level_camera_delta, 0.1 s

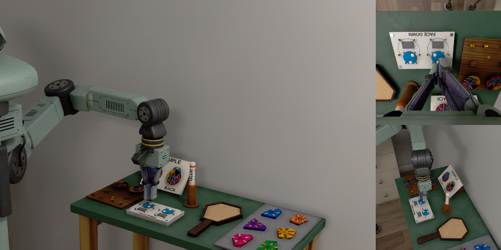R -84 710 1672, 0 100 0, -85 0 53, 0. Camera 757, 1 29 96, 100 -3 0

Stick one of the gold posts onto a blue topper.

R501502500500499500500
